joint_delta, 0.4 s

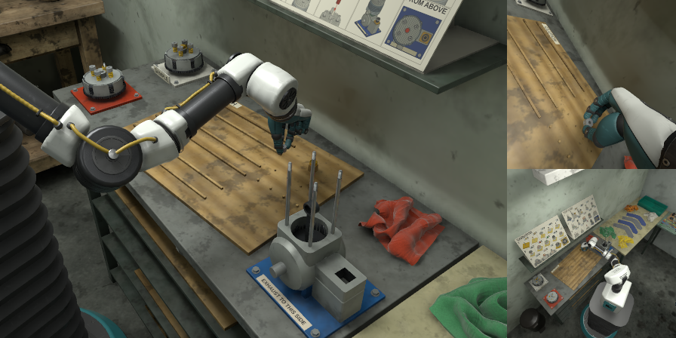R joints 19 44 82 56 -68 -23, 507 -487 114, 0 -1 -100, 96 27 0, 9, tips 15 34 124, 24 58 125, 6 59 125, -10 42 56, -22 42 51. Torso joints 449. Base. Camera -260 -992 759, 63 48 -61, 60 -80 0

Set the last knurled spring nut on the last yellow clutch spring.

R547466493560404338491t500510497i499494498m500495498r500500500l500500500 B500500500
